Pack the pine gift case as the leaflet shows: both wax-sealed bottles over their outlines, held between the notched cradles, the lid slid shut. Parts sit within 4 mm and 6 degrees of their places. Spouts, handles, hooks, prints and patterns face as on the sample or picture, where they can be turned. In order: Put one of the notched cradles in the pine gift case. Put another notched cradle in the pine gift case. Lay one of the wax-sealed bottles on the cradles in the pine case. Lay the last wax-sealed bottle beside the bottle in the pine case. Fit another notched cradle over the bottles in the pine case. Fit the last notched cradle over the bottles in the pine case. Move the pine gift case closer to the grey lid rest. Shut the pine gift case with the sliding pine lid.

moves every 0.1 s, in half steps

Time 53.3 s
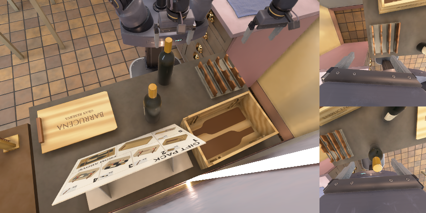C566 R519639379500600500401500484110e460556425 L608645393500600500401500483110e594558465

R499498502 L499498502
R499492502 L499492502
R499480502e500482500 L499480502e500482500
R499464502e500464500 L498464501e499464498
R498458501e501454498 L498458501e501454498
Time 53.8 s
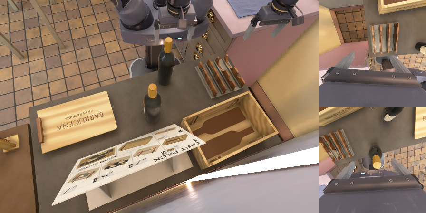C566 R519633379500600500401500484110e460552425 L608640393500600500401500483110e594554465

R498464501e501460498 L499464502e501460498
R498478501e502476499 L499478502e499476498
hold
hold
R499498502
hold
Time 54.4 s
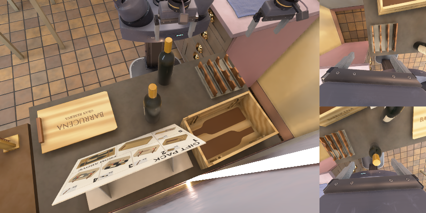C566 R519630379500600500401500484110e460547425 L608636393500600500401500483110e594549465

hold
B505498506
B517494520
B533489537
B544486548
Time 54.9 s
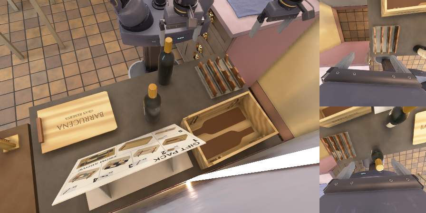C566 R524629371500600500403500477110e462547415 L612636392500600500403500476110e593549462

B546486550
B538488543
B525492529
hold
hold
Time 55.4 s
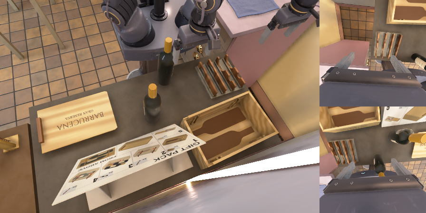C566 R534630357500600501406500466110e467547392 L618637387500600500406500466110e592549456

hold
hold
hold
hold
hold
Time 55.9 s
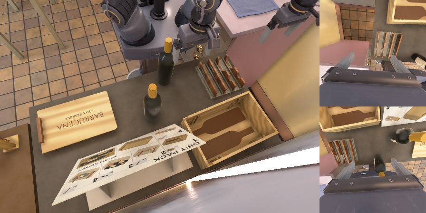C566 R534630358500600500406500467110e468547393 L618636387500600500406500466110e592549456

hold
hold
hold
L494510502500500500460
L490526503500500500460
L485552506500500500460
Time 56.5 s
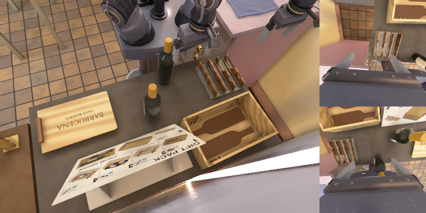C566 R533630358500600500406500466110e467547393 L617639388500600500406500466101e592549455

L479576508500500500460
L473592508500500500460
L469606509500500500460
L467610509
L469610509
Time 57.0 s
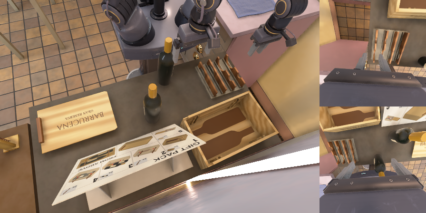C566 R533630358500600500406500466110e467547393 L611664389500600501406500466032e597551444

L475602507
L481588507
L489562505498500499500
L495538504
L496516501
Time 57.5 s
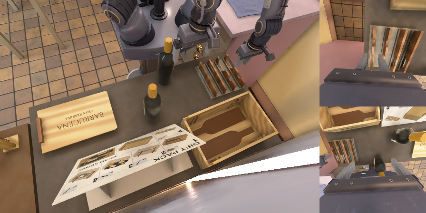C566 R534630358500600500406500466110e467547393 L607684391500600500406500466032e602557429

hold
hold
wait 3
L498496501
hold
hold
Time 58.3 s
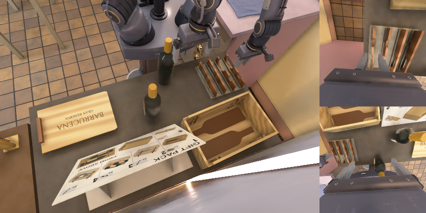C566 R533630358500600500406500466110e467547393 L607685391500600500406500466032e602557428

hold
L499510502
L499522504
L499540504
L499550502
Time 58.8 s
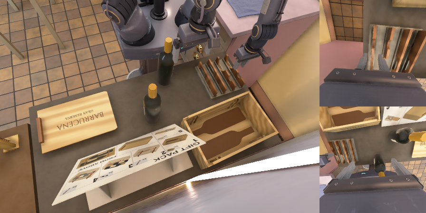C566 R533630358500600500406500466110e467547393 L607691391500600500406500466032e603559424

L498550501
L498538501
L498524501
L499516502
L499510502
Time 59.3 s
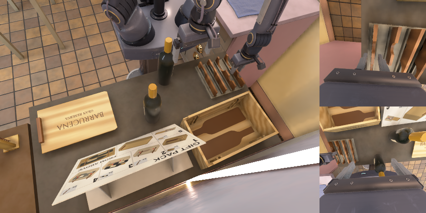C566 R533630358500600500406500466110e467547393 L607699391500600500406500466032e605565415

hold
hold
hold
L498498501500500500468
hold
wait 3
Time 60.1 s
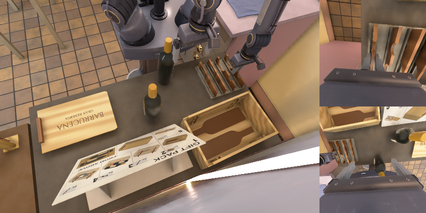C566 R533630358500600500406500466110e467547393 L607699391500600500406500466008e605566414

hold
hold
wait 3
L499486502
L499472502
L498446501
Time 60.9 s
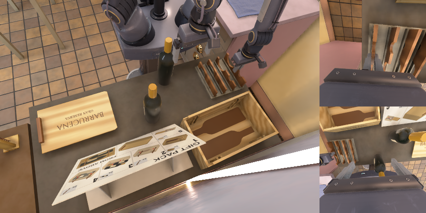C566 R534630358500600500406500466110e467547393 L607696391500600500406500466009e605564417

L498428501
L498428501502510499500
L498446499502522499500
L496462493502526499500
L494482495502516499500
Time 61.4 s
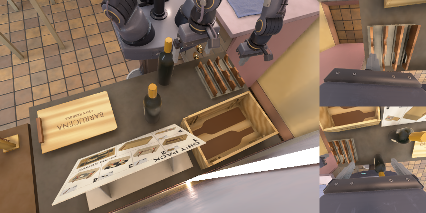C566 R533630358500600500406500466110e467547393 L606681390500600501402501479000e601556430

hold
hold
hold
L499498502500500500532
hold
hold
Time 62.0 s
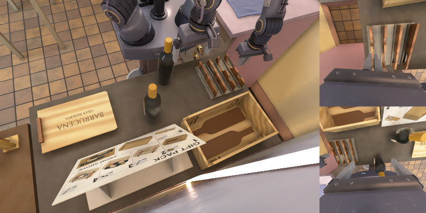C566 R533630358500600500406500466110e467547393 L606681390501600501402501480013e601556431

hold
hold
hold
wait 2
L499506502500496500500
L499514502498492501500
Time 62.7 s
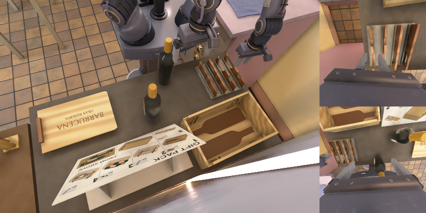C566 R533630358500600500406500466110e467547393 L606682390500600501402501479032e601556430

L501528504498486501500
L502538508498480501500
L500544506498482501500
L499546504
L499544502500496500500
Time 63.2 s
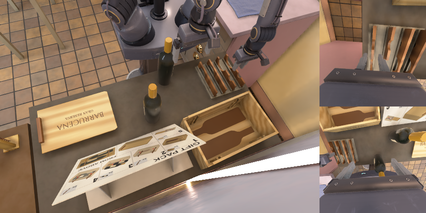C566 R533630358500600500406500466110e467547393 L607693391500600500406500467032e604561422

L499538502
L499530502
L499524502
L500512500
hold
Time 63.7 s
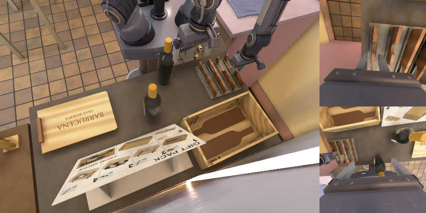C566 R534630358500600500406500466110e467547393 L607699391500600500406500466032e605566414

L498498501
hold
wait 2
L498498501499500498468
hold
L499498502500500500500
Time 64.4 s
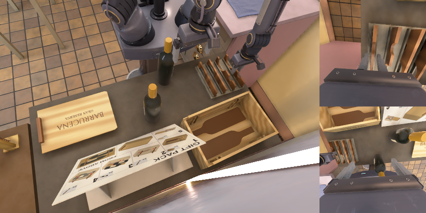C566 R533630358500600500406500466110e467547393 L607699391500600500406500466024e605566414

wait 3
L498500501
hold
hold
L498488501
L498472501
L499446502
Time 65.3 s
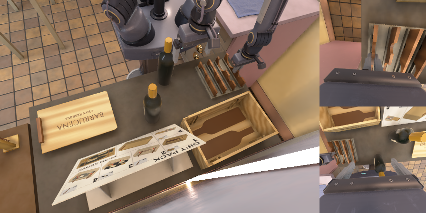C566 R534630358500600500406500466110e467547393 L607697391500600500406500466008e604564416

L499428502500502500500
L498430501500510500500
L495444497501522498500
L493460492503530497500
L491468484503536497500
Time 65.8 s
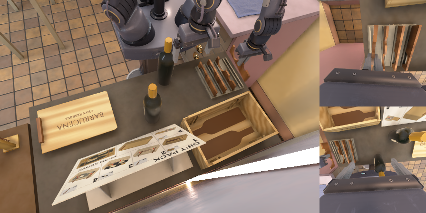C566 R533630358500600500406500466110e467547393 L606682390501600501402501479008e601556430

L488474479501538498500
L484474473501540498500
L478474469501540498500
L478476467501538498500
L477478463501538498500
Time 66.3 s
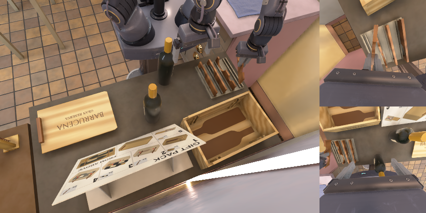C566 R533630358500600500406500466110e467547393 L602675383504600502401504515008e599555431

L474478462501538498500
L474478460501538498500
L471478458501538498500
L471480456502538499500
L471482456502538499500
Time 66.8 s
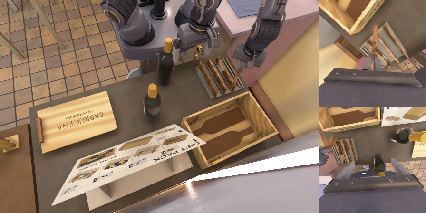C566 R533630358500600500406500466110e467547393 L596670373506600502411505545008e598556426

L471484456501538498500
L471484456501538498500
L470486454499538498500
L470486454500538500500
L471488456502538499500
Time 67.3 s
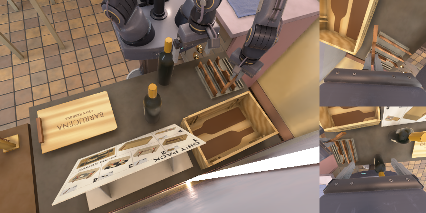C566 R533630358500600500406500466110e467547393 L588666359508600500434505575008e597559419

L471490456502538499500
L470492454499538498500
L470490453499540498500
L470492454500538500500
L470494454502538499500
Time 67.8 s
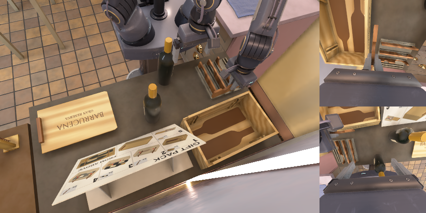C566 R533630358500600500406500466110e467547393 L581664347509600499465504593008e596563410

L470496454502538499500
L470496454499538498500
L470496454500538500500
L470496454500540500500
L470498454500538500500
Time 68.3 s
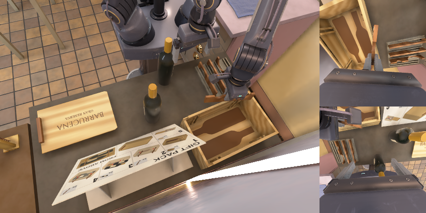C566 R533630358500600500406500466110e467547393 L573663334508600497500503600008e594569401

L472500454500538500500
L472500454500538500500
L472502454500538500500
L473502456500538500500
L475502457502538499500
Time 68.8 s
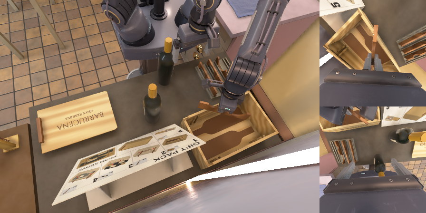C566 R533630358500600500406500466110e467547393 L566664322507600495534502594008e591576391

L475502457502540499500
L475504457500538500500
L478506459500538500500
L478506460500538500500
L482506466500538500500
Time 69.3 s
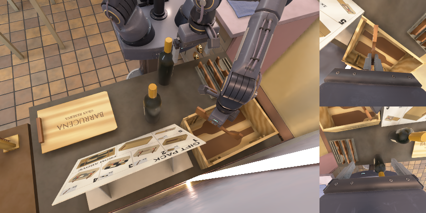C566 R533630358500600500406500466110e467547393 L560666310505600495565501576008e586586383

L483508470500538500500
L485508475500538500500
L488510479500538500500
L491510484500536500500
L495510491500530500500
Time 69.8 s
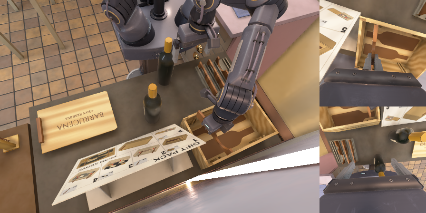C566 R533630358500600500406500466110e467547393 L557668304503600494585500553008e583593378

L497506497500522500500
L500502500500512500500
hold
L499500502500502500500
hold
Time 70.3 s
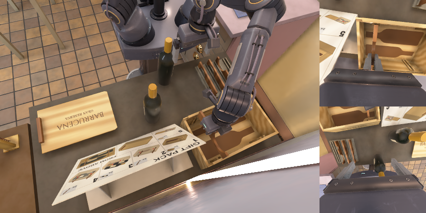C566 R533630358500600500406500466110e467547393 L556670303503600494592500540008e583594377

hold
L502502506
L502506508
L502510506
L499510504502500501500
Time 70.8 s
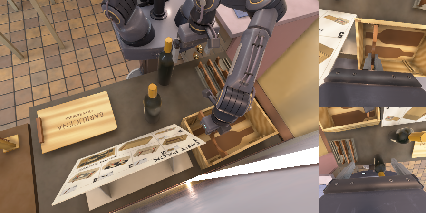C566 R533630358500600500406500466110e467547393 L556671303502600494592500540008e584594378

L498512507e505514496
L496512509500500500500e508510498
L498512507500500500500
L499512504
L501516502504500501500
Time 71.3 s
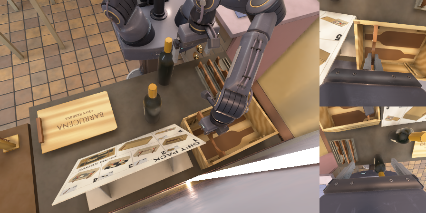C566 R533630358500600500406500466110e467547393 L556675304502600495592500540008e585596377

L500520500507500502500
L500524500507500504500
L500528500505500503500
L500530500
L500530500
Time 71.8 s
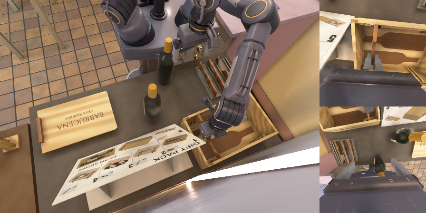C566 R533630358500600500406500466110e467547393 L556682304500600500592500540008e583602374

L501536502
L501542502
L501544502
L501542502
L501536502
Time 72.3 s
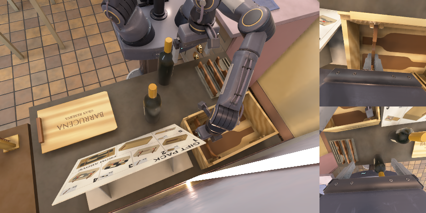C566 R533630358500600500406500466110e467547393 L556694304500600500592500540008e583608373

L499534502
L501524502
L501518502
L501510502
L499506502
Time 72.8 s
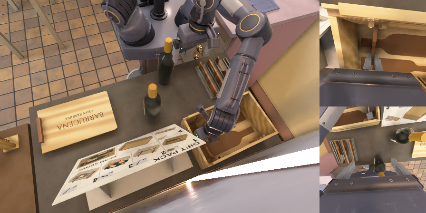C566 R533630358500600500406500466110e467547393 L556699304500600500592500540008e583612372

hold
hold
L499500502500500500514
hold
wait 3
L501498502
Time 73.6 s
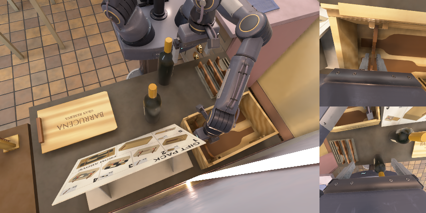C566 R533630358500600500406500466110e467547393 L556700304500600500592500540022e583612372

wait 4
L501498502
hold
hold
L501486502500500500510
L501470502
L499444502
L499424502
